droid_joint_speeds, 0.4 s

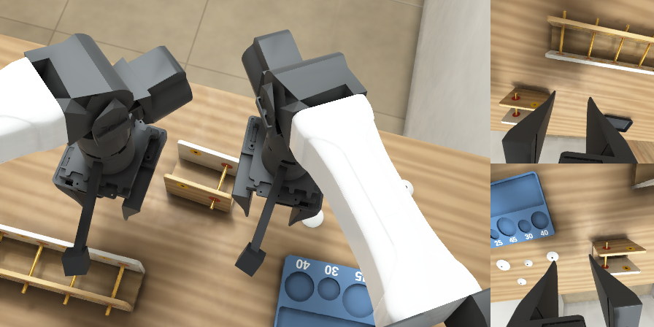R joints 27 10 93 77 89 30, 297 -149 925, 0 1 -100, 5 100 1, 53. L joints 45 20 80 81 92 38, 273 55 922, 2 4 -100, 13 99 4, 53. Camera 97 -104 1603, 36 -1 -93, 15 -99 6

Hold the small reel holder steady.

[-0.18, 0.11, -0.02, -0.14, -0.30, -0.11, 0.66, -0.14, -0.06, 0.13, -0.19, -0.32, -0.71, 0.55]
